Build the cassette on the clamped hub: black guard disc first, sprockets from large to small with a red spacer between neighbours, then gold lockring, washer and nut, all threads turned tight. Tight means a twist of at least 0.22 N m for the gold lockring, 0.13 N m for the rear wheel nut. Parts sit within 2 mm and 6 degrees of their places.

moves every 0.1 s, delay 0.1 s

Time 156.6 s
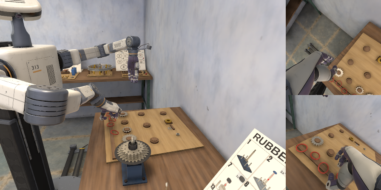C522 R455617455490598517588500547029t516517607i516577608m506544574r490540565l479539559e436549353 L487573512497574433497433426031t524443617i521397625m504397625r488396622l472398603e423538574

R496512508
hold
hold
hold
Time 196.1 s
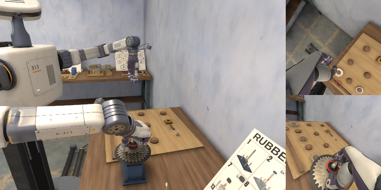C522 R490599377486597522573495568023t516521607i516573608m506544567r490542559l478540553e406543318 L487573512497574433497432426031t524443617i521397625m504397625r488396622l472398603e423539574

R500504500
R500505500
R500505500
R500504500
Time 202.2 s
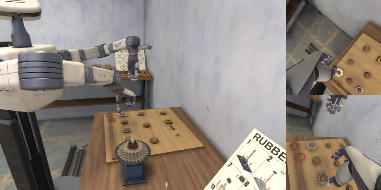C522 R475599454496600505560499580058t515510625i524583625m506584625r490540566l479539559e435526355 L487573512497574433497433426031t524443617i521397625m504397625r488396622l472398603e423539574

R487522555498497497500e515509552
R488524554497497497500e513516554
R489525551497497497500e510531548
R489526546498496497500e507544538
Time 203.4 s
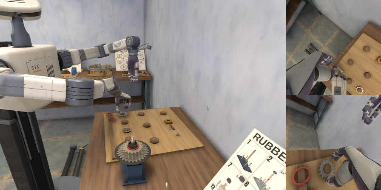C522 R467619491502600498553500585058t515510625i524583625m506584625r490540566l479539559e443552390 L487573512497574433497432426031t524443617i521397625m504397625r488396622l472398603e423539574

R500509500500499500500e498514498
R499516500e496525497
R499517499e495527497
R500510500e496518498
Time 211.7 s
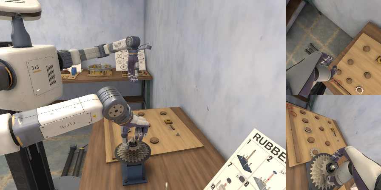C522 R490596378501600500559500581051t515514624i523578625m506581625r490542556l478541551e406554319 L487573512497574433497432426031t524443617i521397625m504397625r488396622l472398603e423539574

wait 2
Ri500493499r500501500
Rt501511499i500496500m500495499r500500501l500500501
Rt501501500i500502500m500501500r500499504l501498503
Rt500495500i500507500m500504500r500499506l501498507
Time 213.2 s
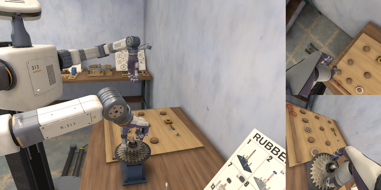C522 R490596378501600500559500581063t515508624i524586625m506586625r490541565l478539559e406554319 L487573512497574433497432426031t524443617i521397625m504397625r488396622l472398603e423539574

R500478500
R500472500
R500470500
R500474500
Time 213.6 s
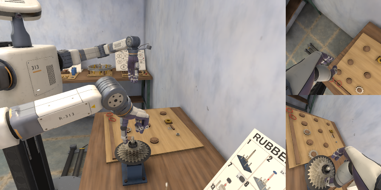C522 R490587378501600500559500581063t515508624i524586625m506586625r490540566l478539559e406551319 L487573512497574433497432426031t524443617i521397625m504397625r488396622l472398603e423539574

R500484500
hold
hold
hold
Ri499501500m500499500
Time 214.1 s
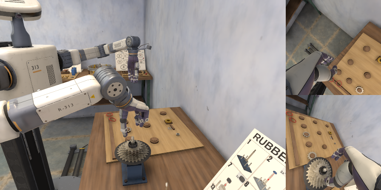C522 R490582378501600500559500581063t515508624i524586625m506586625r490540566l478539559e407549319 L487573512497574433497432426031t524443617i521397625m504397625r488396622l472398603e423539574

Rt500495501i498506501m499489498
Rt500488500i495513500m498467480
Rt500483499i494516499m499461461
Rt501485498i494514498m501471455
hold
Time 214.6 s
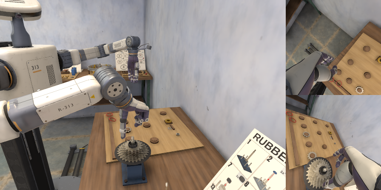C522 R490582378501600500559500581066t515494625i518601625m505549597r490540566l478539559e407549319 L487573512497574433497432426031t524443617i521397625m504397625r488396622l472398603e423539574

Rm501497486
Rm500499495
Rm500500498
R499499505t499511501i499488501
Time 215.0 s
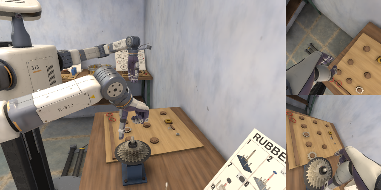C522 R490582378501600500559500581071t515488623i516604624m506543575r490540566l478539559e407549319 L487573512497574433497432426031t524443617i521397625m504397625r488396622l472398603e423539574

R495499512500500501500e502496501
R490500524501499502500t500513501i500488500e503496502
R486500534502499503500t500510497i500489490
R483502542t500511490i500488484
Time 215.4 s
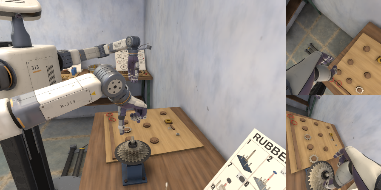C522 R488582384499600501558500581052t515501624i515591625m506544575r490540566l478539559e408548320 L487573512497574433497432426031t524443617i521397625m504397625r488396622l472398603e423539574

R480505547501499502500t501513483i501489484
R479509550501499502500t501509485i500497492
R479512551502499503500t500504492i500498497
R479514550502499503500t499501500e517503516
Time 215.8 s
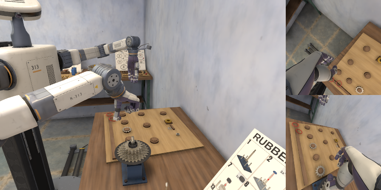C522 R480584403496600502558500582031t516515608i516578609m506544575r490540566l478539559e412549323 L487573512497574433497433426031t524443617i521397625m504397625r488396622l472398603e423539574

R479516550502499502500t500504501i501495498m500500498r500500498l501500499
R479517550502499502500t500502499i500499500m500500499r500501500l501500500
R479518550502499502500t501506497i501495498m500500498r500501498l500500499
R479518549502499503500t501499498i500502500m500500501r500500501l500500501
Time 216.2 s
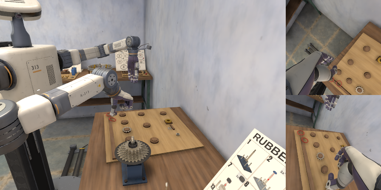C522 R472591423493600504556500583027t516518608i516576608m506544573r490540565l479539559e419551330 L487573512497574433497433426031t524443617i521397625m504397625r488396622l472398603e423539574

R479519549t500498499
R479520549501499502500e519510528
R480519549502499502500e519510532
R480519549502499502500
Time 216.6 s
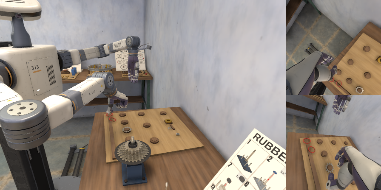C522 R464598443490599506555501583029t516517607i516577607m506544574r490540566l479539560e427555341 L487573512497574433497433426031t524443617i521397625m504397625r488396622l472398603e423539574

R479519548502500502500
R479519548501500502500
R480520548501499502500
R480522548502499502500
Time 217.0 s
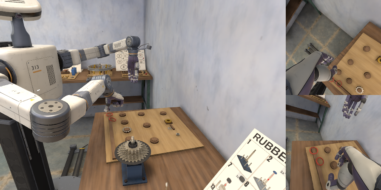C522 R456606463486599508555501584029t516517607i516577607m506544574r490540566l479539560e434561355 L487573512497574433497433426031t524443617i521397625m504397625r488396622l472398603e423539574

R481524547502499502500
R482525543502499502500
R485524536502499502500e501516532
R488523527
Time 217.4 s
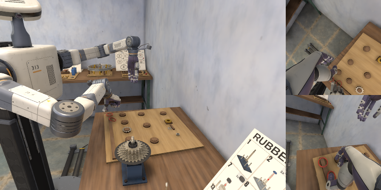C522 R449615481483598510553501585029t516517607i516577607m506544574r490540566l479539560e438569371 L487573512497574433497433426031t524443617i521397625m504397625r488396622l472398603e423539574

R492519519
R494513512
hold
R500502501
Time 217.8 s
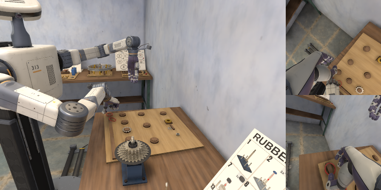C522 R446622489482598511553500585029t516517607i516577607m506544574r490540566l479539560e437573379 L487573512497574433497433426031t524443617i521397625m504397625r488396622l472398603e423539574

hold
hold
R499506499
R498512499
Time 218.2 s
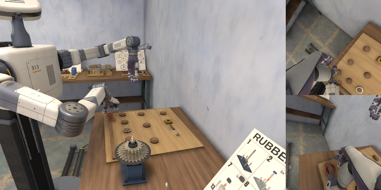C522 R446622489483598511553500585029t516517607i516577607m506544574r490540566l479539560e437574379 L487573512497574433497432426031t524443617i521397625m504397625r488396622l472398603e423539574

R498516499
R499514500
R500510500
R500507500
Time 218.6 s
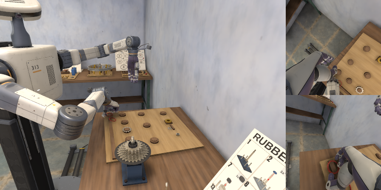C522 R446628488482598511553500585029t516517607i516577607m506544574r490540566l479539560e436577379 L487573512497574433497432426031t524443617i521397625m504397625r488396622l472398603e423539574

hold
hold
hold
Rt501505500i501495500
hold
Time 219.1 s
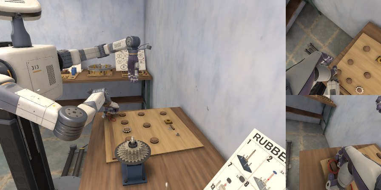C522 R446629488483598511553500585029t516517607i516577607m506544574r490540566l479539560e435578379 L487573512497574433497432426031t524443617i521397625m504397625r488396622l472398603e423539574

Ri500495500
Rt500500499i500499500
Rt500501499i500498499m500500497r500500498l500500498
Rr500500497
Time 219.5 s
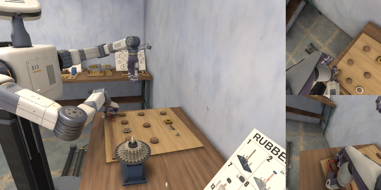C522 R446629488483598511553500585024t517520606i517573608m506544574r490540566l479539560e435578379 L487573512497574433497432426031t524443617i521397625m504397625r488396622l472398603e423539574

Rt500503499i500497499m500500497l501500497
R500499500t500503500m500500497r500500497
R500498500m500500497r500500497l501500498
R500496500t500503500m500500497l500500498
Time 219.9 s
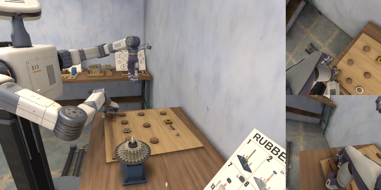C522 R446629488483598511553500585023t517520606i517573607m506544570r490540562l479539557e435578379 L487573512497574433497432426031t524443617i521397625m504397625r488396622l472398603e423539574

R500493500i500497499m500500497r500501498l500500498
R500487500r500501498l500501498
R500483500
R500487500
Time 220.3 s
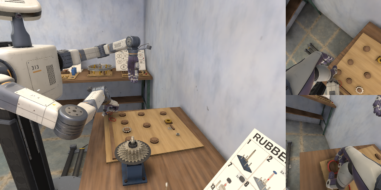C522 R446625488483598511553500585023t516520607i517573607m506544567r490541560l479540554e436576379 L487573512497574433497432426031t524443617i521397625m504397625r488396622l472398603e423539574

hold
R500499500500499501500
hold
R500500500
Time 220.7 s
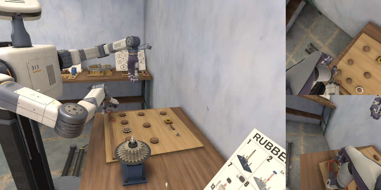C522 R446623488482598511553500585023t516520607i517573607m506544567r490541559l479540554e437575379 L487573512497574433497432426031t524443617i521397625m504397625r488396622l472398603e423539574

hold
R502498495500501500500
R506494485500502500500
R511489474500503500500e500490475
R515485465500503500500e500484468
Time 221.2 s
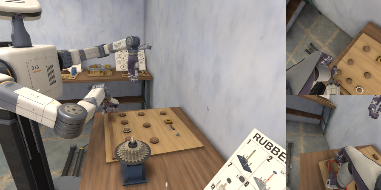C522 R447622486482598511553500585023t516520607i517573607m506544567r490541559l479540554e437574377 L487573512497574432497432426031t524443617i521397625m504397625r488396622l472398603e423539574

R517482459500503500500
R519480454499503500500
R520480451499503500500
R521479450
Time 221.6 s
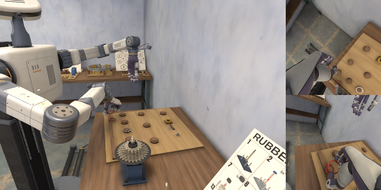C522 R453615470483598512557500582023t516520607i517572607m506544567r490541559l479540554e435568362 L487573512497574432497432426031t524443617i521397625m504397625r488396622l472398603e423539574

R521479450499502500500
R521478450499503500500
R521479450499503500500
R521479450500503501500
